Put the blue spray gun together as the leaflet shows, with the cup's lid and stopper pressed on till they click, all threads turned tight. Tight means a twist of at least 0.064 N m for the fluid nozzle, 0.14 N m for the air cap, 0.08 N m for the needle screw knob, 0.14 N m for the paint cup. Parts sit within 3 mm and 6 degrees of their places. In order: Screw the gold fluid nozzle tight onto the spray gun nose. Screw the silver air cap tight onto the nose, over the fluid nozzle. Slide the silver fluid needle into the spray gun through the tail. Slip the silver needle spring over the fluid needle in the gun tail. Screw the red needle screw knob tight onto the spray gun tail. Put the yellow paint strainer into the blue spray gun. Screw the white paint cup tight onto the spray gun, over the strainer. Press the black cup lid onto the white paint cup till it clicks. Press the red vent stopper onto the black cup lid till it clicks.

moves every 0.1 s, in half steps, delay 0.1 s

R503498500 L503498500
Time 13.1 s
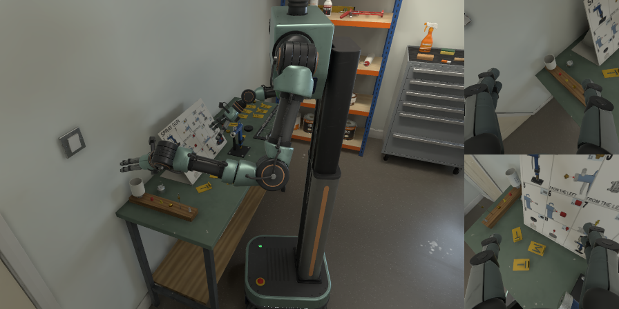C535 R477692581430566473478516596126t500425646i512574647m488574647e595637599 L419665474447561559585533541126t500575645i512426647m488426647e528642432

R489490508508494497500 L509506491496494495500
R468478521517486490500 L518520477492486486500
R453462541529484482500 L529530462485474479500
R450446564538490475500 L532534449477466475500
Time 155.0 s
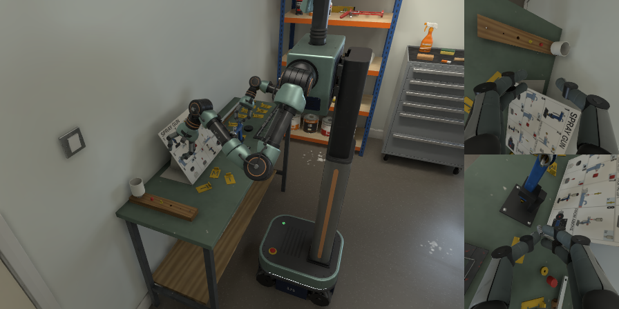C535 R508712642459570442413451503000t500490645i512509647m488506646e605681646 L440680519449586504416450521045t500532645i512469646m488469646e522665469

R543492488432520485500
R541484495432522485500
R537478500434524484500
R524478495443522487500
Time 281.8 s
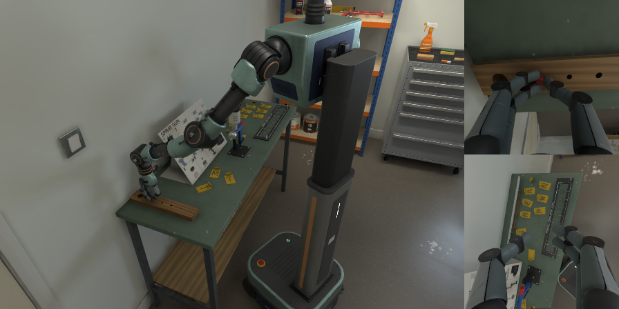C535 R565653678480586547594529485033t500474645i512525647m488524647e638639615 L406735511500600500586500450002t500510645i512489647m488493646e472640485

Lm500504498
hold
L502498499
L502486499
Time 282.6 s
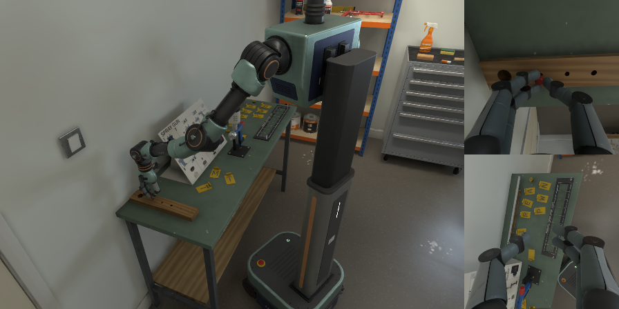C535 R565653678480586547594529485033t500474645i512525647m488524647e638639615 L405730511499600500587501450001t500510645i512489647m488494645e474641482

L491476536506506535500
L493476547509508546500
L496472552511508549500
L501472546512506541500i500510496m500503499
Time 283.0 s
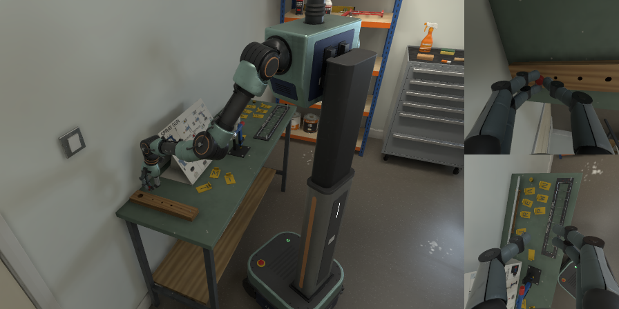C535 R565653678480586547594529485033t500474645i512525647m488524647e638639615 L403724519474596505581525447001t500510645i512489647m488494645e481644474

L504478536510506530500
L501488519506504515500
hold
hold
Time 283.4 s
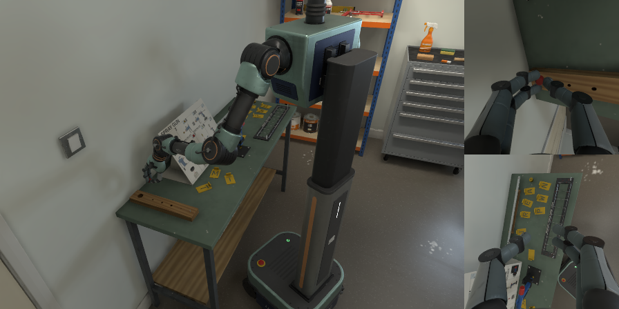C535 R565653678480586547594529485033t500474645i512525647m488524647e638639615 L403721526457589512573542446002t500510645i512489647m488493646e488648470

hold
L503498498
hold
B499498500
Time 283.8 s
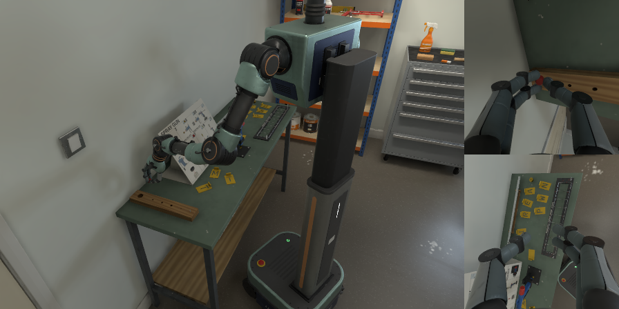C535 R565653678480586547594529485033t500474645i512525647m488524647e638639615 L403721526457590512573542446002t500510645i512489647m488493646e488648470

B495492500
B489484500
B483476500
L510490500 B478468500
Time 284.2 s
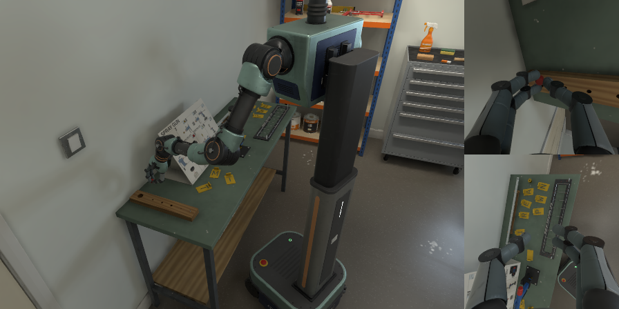C535 R569653678481586547595529485033t500474645i512525647m488524647e642639616 L407722526458590512573542446002t500510645i512489647m488493646e492648470

B473461500
B468455501
Lt500493497i500511495m500502499 B465451501
B463447500
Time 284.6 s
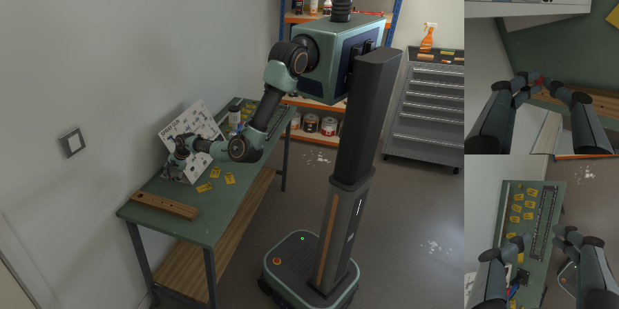C535 R591653681480586547594529485033t500474645i512525647m488524647e661638618 L429721528457590512573542446002t500510645i512489647m488493646e511647472

B460443500
B459442501
B460443501
B460443500
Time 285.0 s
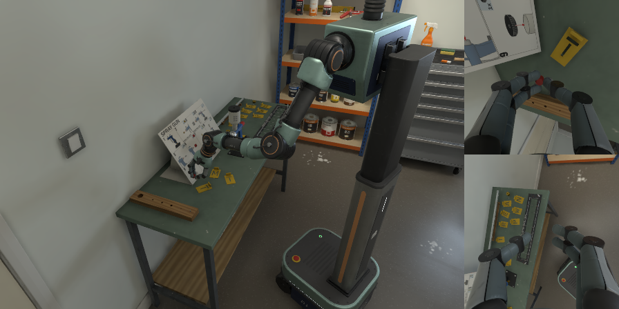C535 R619653684480586546594529485033t500474645i512525647m488524647e689639622 L458721532457590512573542447002t500510645i512490647m488493646e539647476

B462446500
B464449500
B468454500
B471459500
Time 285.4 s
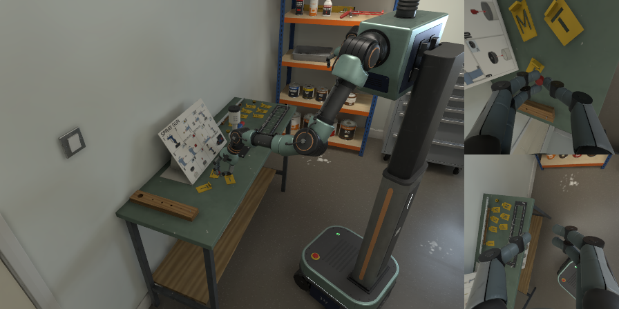C535 R647653688480586546594530485033t500474645i512525647m488524647e716639625 L485720535457589512573542447002t500510645i512490647m488493646e567648479

B476466501
B481473501
B487482500
B493490500
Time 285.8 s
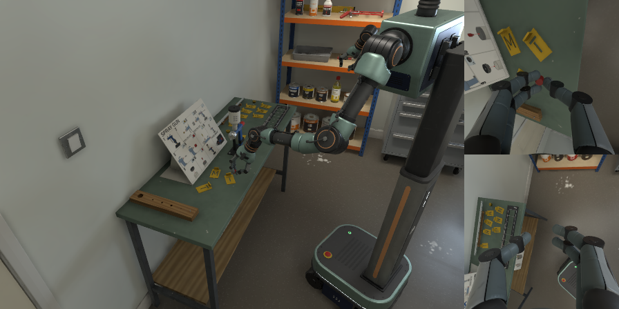C535 R664653690480586546594530486033t500474645i512525647m488524647e734639628 L502720537457589512573542447002t500510645i512490646m488493646e585648482

hold
hold
hold
hold
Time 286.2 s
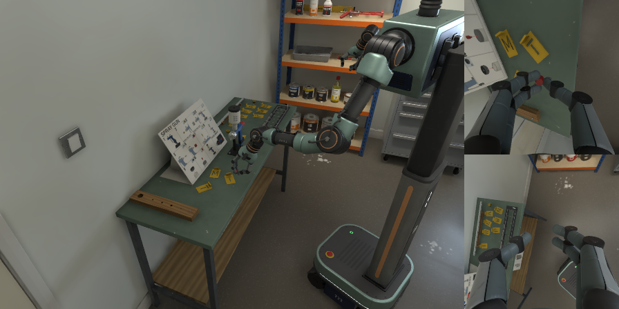C535 R664653690480586546594529486033t500474645i512525647m488524647e737639628 L503721537457590512573542447002t500510645i512490647m488493646e588648482

hold
hold
hold
hold
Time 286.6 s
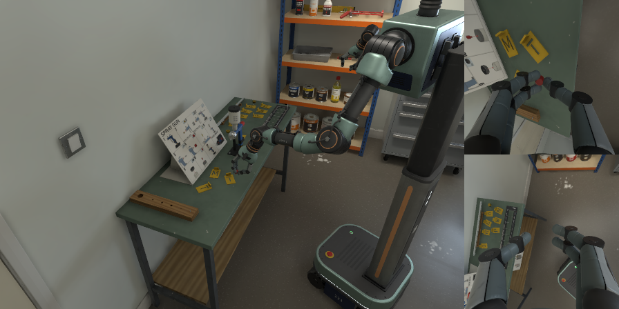C535 R665653690480586547594530486033t500474645i512525647m488524647e738639628 L503720537457590512573542447002t500510645i512490646m488493646e588647482

hold
hold
L490482517498502497500
L480464537495504496500
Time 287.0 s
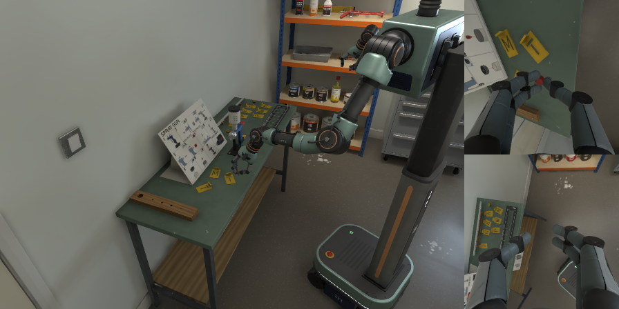C535 R664653690480586546594529486033t500474645i512525647m488524647e737639628 L503721537457590512573542447002t500510645i512490646m488493646e588648482

L474442556494506495500m500501500
L478428565495508494500
L481410569496512495500
L484404563498514497500t500494498i500509496
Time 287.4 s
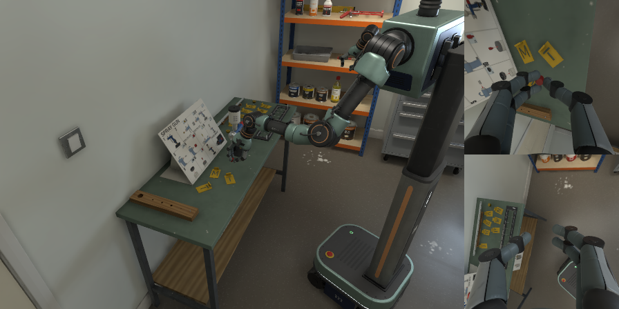C535 R664653690480586546594529486033t500474645i512525647m488524647e737639628 L498708549462592511572537441002t500510645i512490646m488493646e582647492

L488398561500516500500t500496499i500508497m500501500
L488398561500516500500
L485402561498516501500t500495498
L479402562497516500500
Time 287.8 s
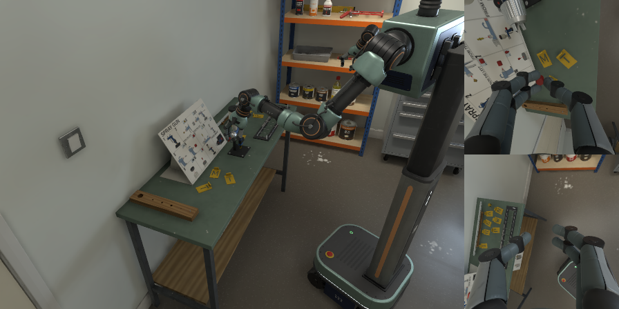C535 R664653690480586547594529486033t500474645i512525647m488524647e738639628 L495687563463592514565536433002t500511646i512490647m488493646e576644501

L475406565494514492500
L476404572491512487500
L488408575487512479500
L503412575487514475500
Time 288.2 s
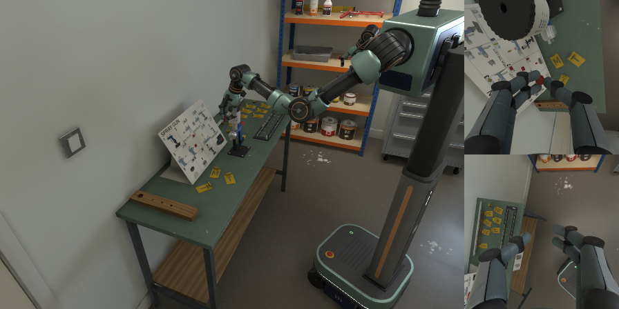C535 R664653690480586546594529486033t500474645i512525647m488524647e738639628 L490668577471595512560528425002t500511646i512490647m488493646e568635518

L520412572486518471500
L535416569485520469500
L542444554486518473500
L537480535489512481500
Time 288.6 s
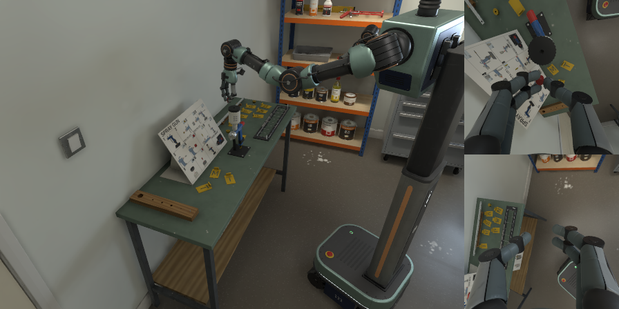C535 R664653690480586546594529486033t500474645i512525647m488524647e738639628 L495651593493600504554507416002t500511646i512490647m488493646e561613540

L523514515495506489500
L508530501499502496500
L501524494
L501508494
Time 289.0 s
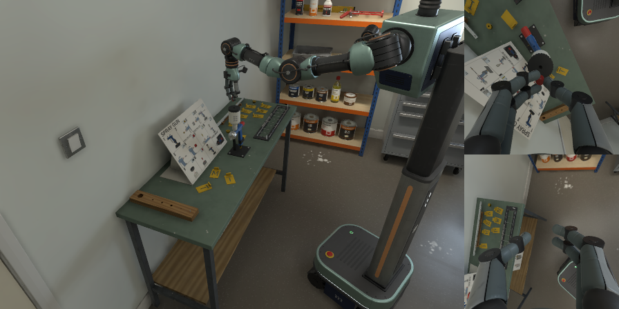C535 R664653690480586546594529486033t500474645i512525647m488524647e738639628 L499655596500600500550500414002t500511646i512490647m488493646e561605547

hold
hold
L506512501
L510526503
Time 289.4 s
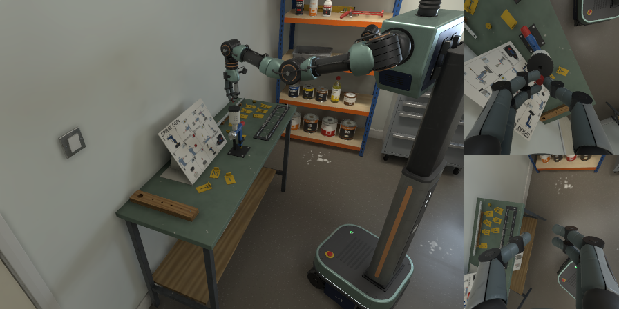C535 R664653690480586546594529486033t500474645i512525647m488524647e738639628 L499655596500600500550500414002t500511646i512490647m488493646e562606546

L510530503
L508526501500502500500
L504520499
L503516498
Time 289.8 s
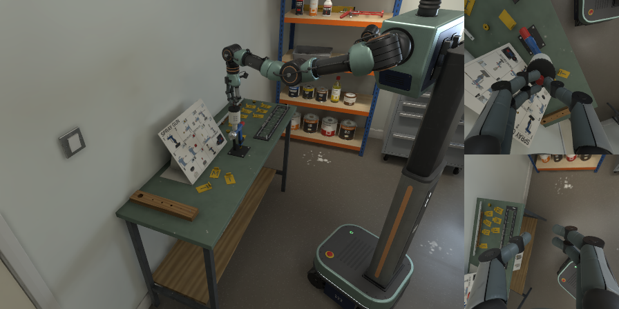C535 R664653690480586546594529486033t500474645i512525647m488524647e738639628 L501661597500600500550500413002t500511646i512490647m488493646e563608547

L502512496
L502512496
hold
hold
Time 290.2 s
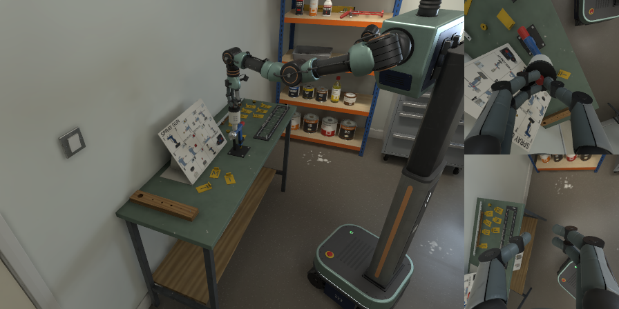C535 R664653690480586546594530486033t500474645i512525647m488524647e738639628 L500665597500600500550500413002t500511646i512490647m488493646e563608547

Lt500494497i500508496
hold
Lt500495498i500506497
Lt500498500i500502500
L503498498500502500500t500501500i500499500m500499500
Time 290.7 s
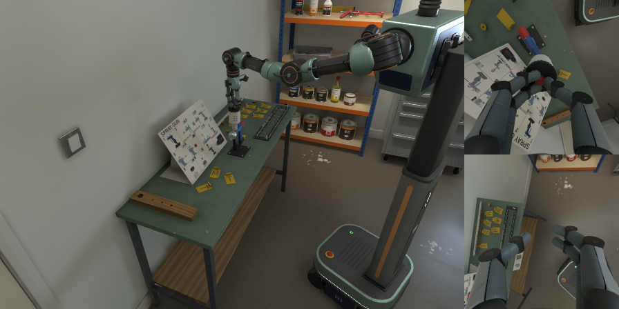C535 R664653690480586546594529486033t500474645i512525647m488524647e738639628 L500665597500600500550500413002t500511645i512490646m488493646e563608547

Lt500502500i500498500m500497500
Lt500503500i500497500m500496500
Lt500504500i500495500m500494500
L503496498t500509500i500490500m500486500
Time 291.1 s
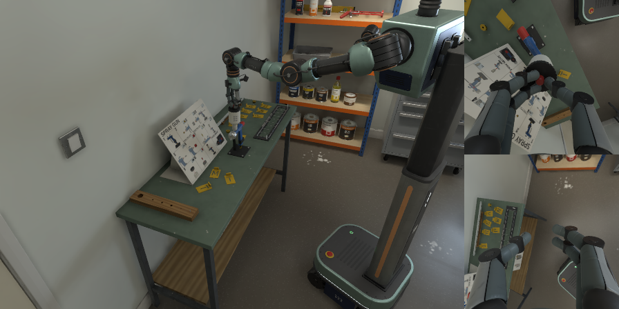C535 R664653690480586546594529486033t500474645i512525647m488524647e738639628 L500665597500600500549500413006t500513646i512488646m488492646e563608547

L502482496t500507500i500493500
L502468499502498503500m500492501
L496468505510498507500m500498501
L495482511517498510500
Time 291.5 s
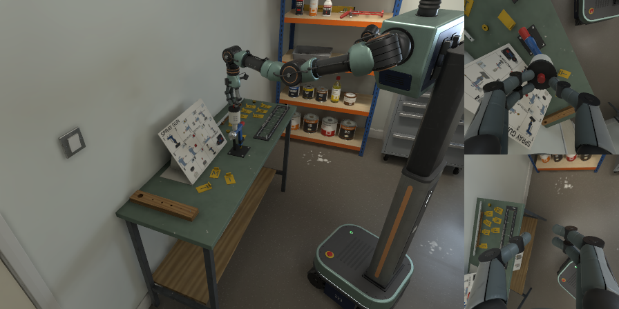C535 R664653690480586546594529486033t500474645i512525647m488524647e738639628 L500661597499600501549501413024t500521646i512480646m488480646e563608547

L492490513520500510500
L493494515520500510500
L494500509513500508500
L500508503508500504500
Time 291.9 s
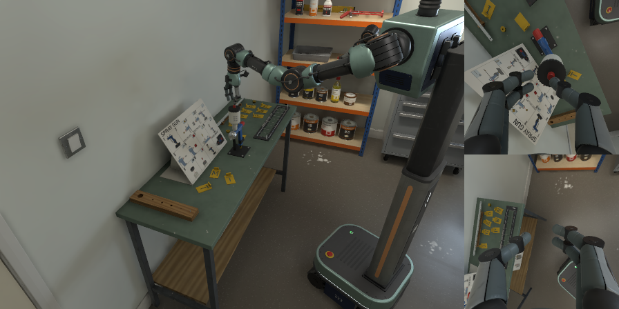C535 R664653690480586546594529486033t500474645i512525647m488524647e738639628 L499659601492599513549516414024t500521646i512480647m488480647e564615543

L502514499
L500516497
L500520497
L502526499
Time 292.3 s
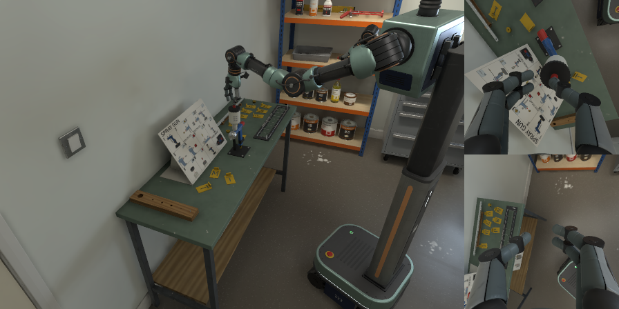C535 R665653690480586546594530486033t500474645i512525647m488524647e738639628 L498660602490598517549520415023t500520645i512480647m488480647e565617542

L500532500
L498536501499500498500t500504502
L498538501t500505503
L497540502t500506503
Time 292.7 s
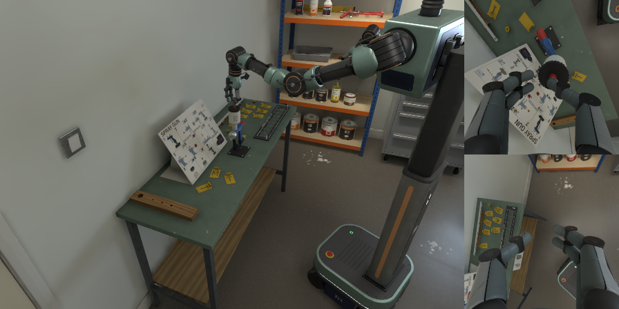C535 R665653689480586547594530486033t500474645i512525647m488524647e737639628 L499661601490598516549519415021t500517643i512480647m488480647e565616542

Lt500507504
Lt500509505
L496524505
L498510504t500510505
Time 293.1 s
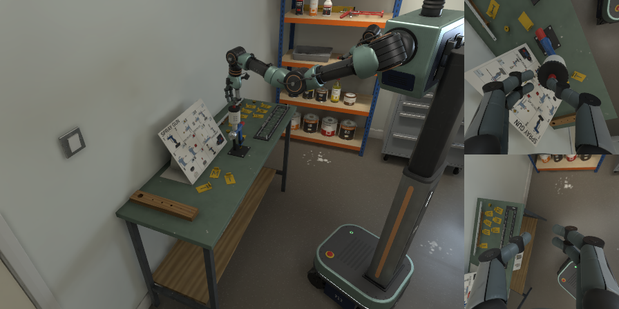C535 R665653689480586547594530486033t500474645i512525647m488524647e737639628 L499661601490598516549519415020t500517643i512480647m488480647e564616543

L498498504t500510505
L502488499t500509504
L507490490495500496500
L510496480487500492500t500504501
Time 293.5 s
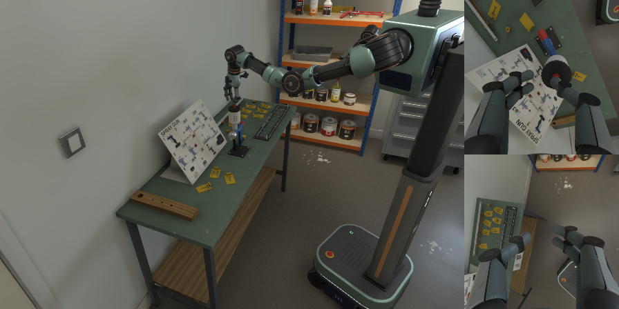C535 R664653691480586546594529486033t500474645i512525647m488524647e737639628 L498660602491598516549518415028t500524648i512480647m488480647e564616543

L512498476483500490500t500499499
L512502479483500490500t500495497
L509510486486500491500t500494497
L506518491490500493500
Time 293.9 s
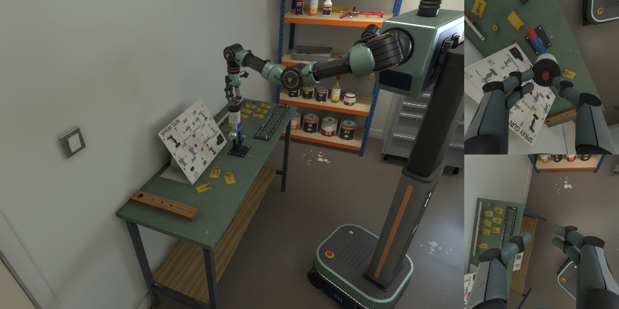C535 R664653690480586547594529486033t500474645i512525647m488524647e738639628 L500660598497600505550506413029t500526648i512480647m488480647e563611545

L505520494
L504518495t500495500i500504500m500505500
L504510495498502501500t500495500i500505500m500506500
Lt500495500
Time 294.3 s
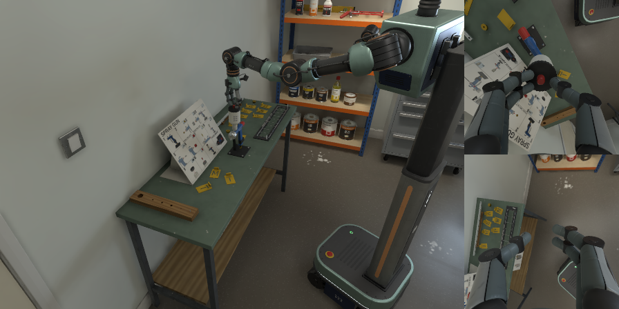C535 R664653690480586546594529486033t500474645i512525647m488524647e738639628 L500664597500600500550500413024t500521646i512480647m488481647e563608547

L502500496500502500500t500494500i500505500m500506500
Lt500495500i500505500m500506500
Lt500495500i500505500m500506500
Lt500494500i500505500m500506500
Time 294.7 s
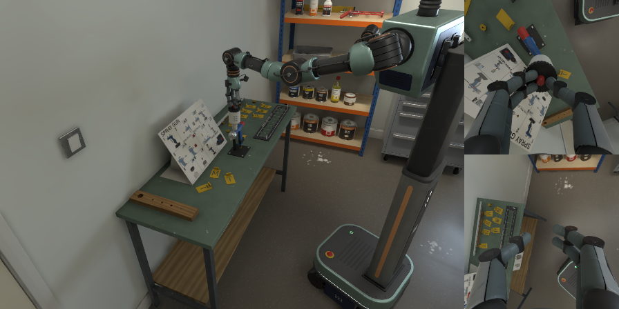C535 R664653690480586546594529486033t500474645i512525647m488524647e738639628 L500665597500600500549500413011t500514646i512486647m488487647e563608547

Lt500499500i500505500m500506500
Lt500498499i500501499m500504499
Lt500495497i500504498m500504498
Lt500490495i500506497m500506496
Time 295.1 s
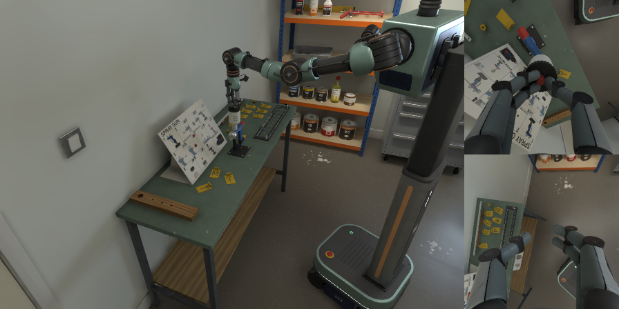C535 R664653690480586546594530486033t500474645i512525647m488524647e738639628 L500665597500600500549500413005t500513646i512490647m488492647e563608547

Lt500487495i500508497m500507497
hold
Lt500489496
L502494499501498502500m500507497
L502492499
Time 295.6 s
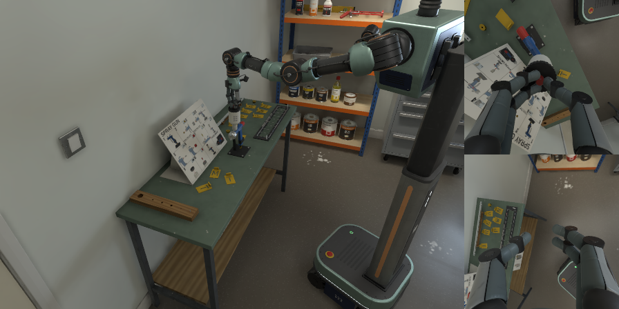C535 R664653690480586546594530486033t500474645i512525647m488524647e738639628 L501665597500600500549500413002t500510645i512490646m488493646e563608547

L502492499500498500500
hold
hold
hold
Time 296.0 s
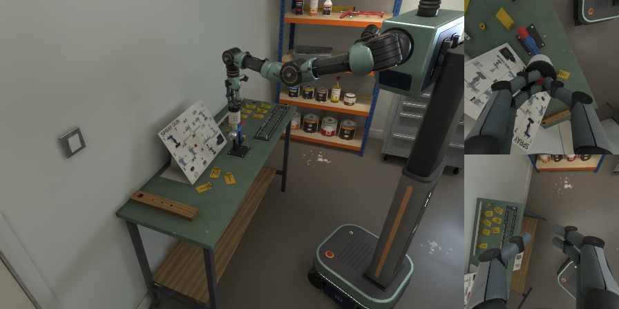C535 R664653690480586546594529486033t500474645i512525647m488524647e738639628 L501665597500600499550499413002t500511646i512490646m488494646e563608547

L503496498500502500500t500495498i500504499m500503499
Lt500499500i500500499m500499500
L503498498500502500500t500501500i500498500m500498500
Lt500503500i500497500m500497500
Lt500504499i500496500m500496500
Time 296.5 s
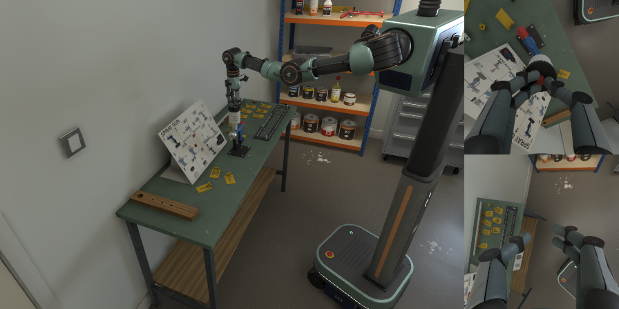C535 R664653690480586546594529486033t500474645i512525647m488524647e738639628 L500665597500600499549499413004t500512646i512489646m488493646e563607547

L503496498t500508499i500492500m500489500
L502478496m500487500
L501460494500498500500t500502500i500498500m500493500
L497452490502496503500t500508500i500492500m500490500
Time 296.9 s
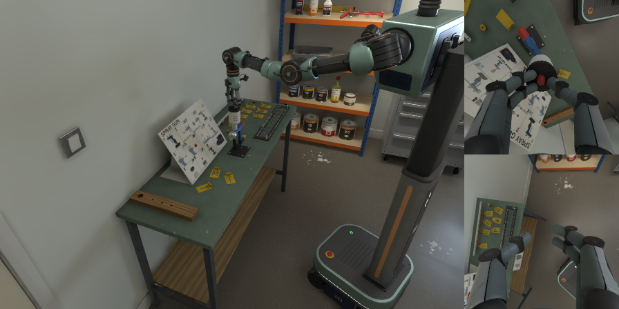C535 R664653690480586546594529486033t500474645i512525647m488524647e738639628 L500663597500600499549499413019t500519645i512482647m488484646e563607547

L490456483505496506500t500515500i500485500m500485500
L476470468509498516500t500519500i500481500m500482500
L465480456512498523500
L463484443514500527500
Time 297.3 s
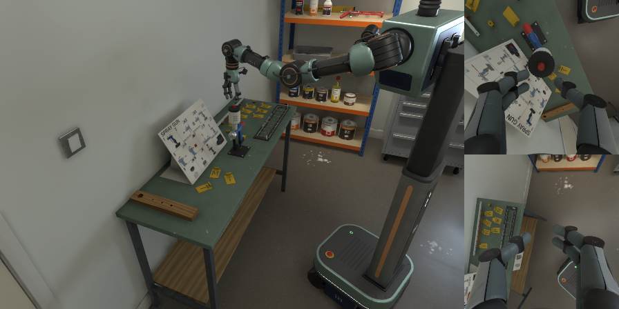C535 R664653690480586546594529486033t500474645i512525647m488524647e738639628 L497654595494600503551505414046t500532646i512470647m488469646e562611544

L466476433516500528500
L468470419515500531500
L467466410512498531500
L469466414509498526500
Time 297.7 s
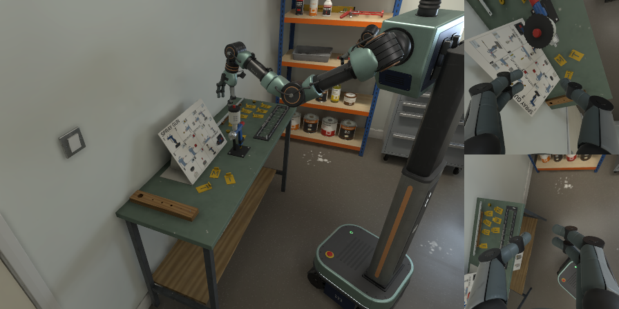C535 R664653690480586546594529486033t500474645i512525647m488524647e738639628 L489650581474596513548525416060t500539645i512462647m488463646e562624527

L472470421508498521500
L486476441505502516500
L498478460501504514500
L503486480
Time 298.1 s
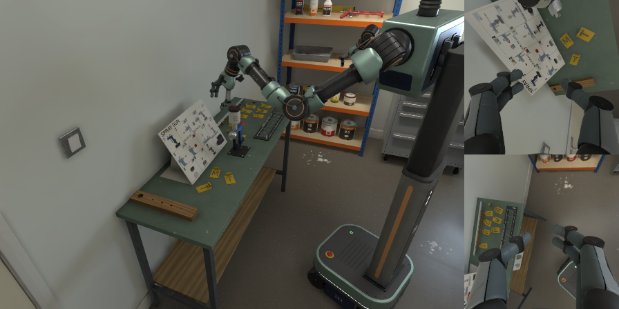C535 R664653690480586546594529486033t500474645i512525647m488524647e738639628 L483644566459589519543537418060t500539645i512462647m488462646e560628508

L502492493501500504500
L503498500
L503498500500500500500
hold
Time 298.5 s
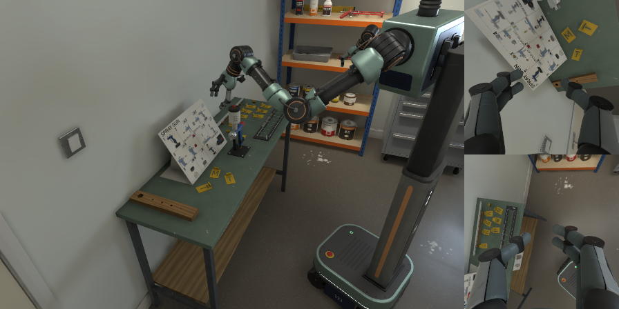C535 R664653690480586546594529486033t500474645i512525647m488524647e738639628 L483642563455587519540539417060t500539645i512462647m488462646e560629504

hold
hold
hold
hold
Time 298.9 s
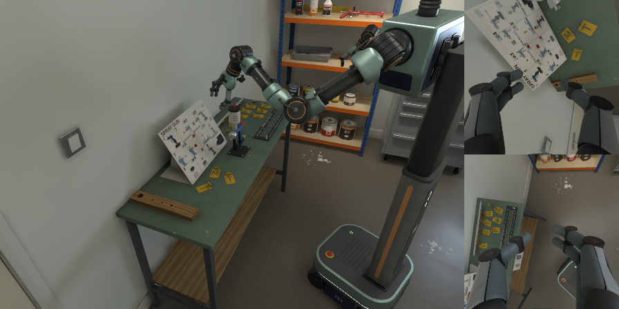C535 R664653690480586546594529486033t500474645i512525647m488524647e738639628 L483642564455587519540539417060t500539645i512462647m488462646e560628504

hold
hold
hold
hold
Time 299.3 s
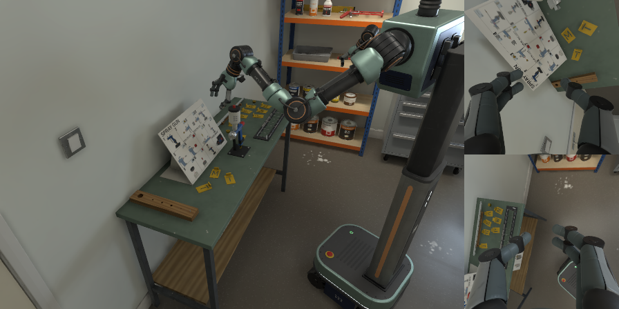C535 R664653690480586546594529486033t500474645i512525647m488524647e738639628 L483642564455587519541539417060t500539645i512462647m488462646e560628504

done
